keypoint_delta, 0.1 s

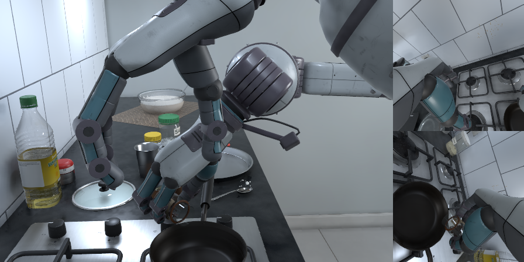R -52 313 555, -31 88 36, -75 0 -66, 38, tips 22 27 153, 33 84 155, 9 85 154. L -37 139 349, 0 100 0, 92 0 40, 89, tips 21 -3 153, 30 -113 155, 6 -113 154. Camera 1358, -1 31 95, 100 2 0

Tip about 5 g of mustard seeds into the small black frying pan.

R513511485469481512492481531t501513497i499493499m500494498 L500500500504499502496499498t500500500i500500500m500500500
